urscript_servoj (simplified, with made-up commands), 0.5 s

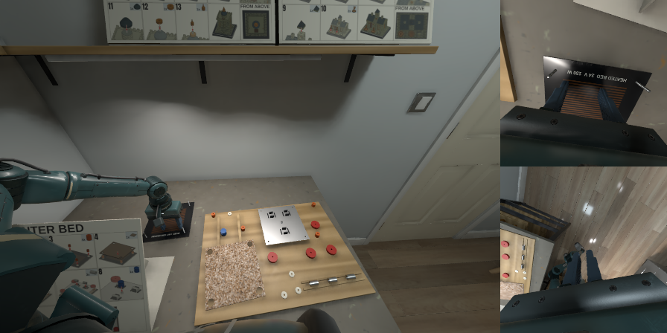R joints 106 103 -90 120 -86 105 -132, 285 -468 283, 0 -1 -100, -50 -86 1, 12. L joints 84 73 -120 91 87 -54 43, 390 458 16, 0 0 -100, -40 91 0, 56. Torso joints 449. Base. Camera 111 29 594, 77 27 -58, 33 -94 0
right: servoj([1.8535, 1.7907, -1.5742, 2.0941, -1.4968, 1.8387, -2.3032])
right: rq_move(228)
left: servoj([1.4615, 1.2679, -2.1020, 1.5838, 1.5208, -0.9373, 0.7571])
left: rq_move(126)
set_torso([0.449])
set_base([0.000, 0.000, 0.0000])

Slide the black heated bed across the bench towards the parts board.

right: servoj([1.8541, 1.7886, -1.5735, 2.0940, -1.4961, 1.8401, -2.3012])
left: servoj([1.4530, 1.2612, -2.1044, 1.6124, 1.5017, -0.9352, 0.7806])
